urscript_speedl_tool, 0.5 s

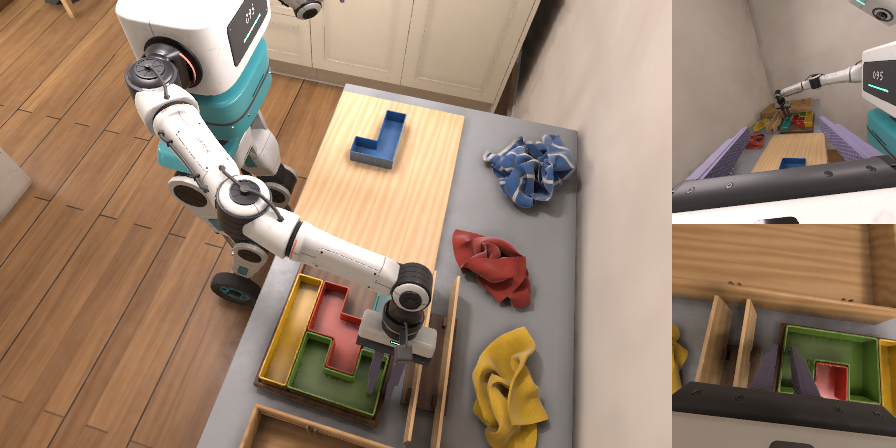R 87 891 178, -14 90 -41, -95 -1 30, 24. L 86 601 988, -1 10 -99, -100 7 1, 128. Base. Camera 935, 0 85 52, 100 0 0

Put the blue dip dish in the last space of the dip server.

speedl(in_tool([0.005, -0.001, -0.034, 0.00, 0.00, 0.00]), a=5) # right
rq_move(208) # right
speedl(in_tool([0.000, 0.000, 0.000, 0.00, 0.00, 0.00]), a=5) # left
rq_move(0) # left
set_base([0.000, 0.000, 0.000])
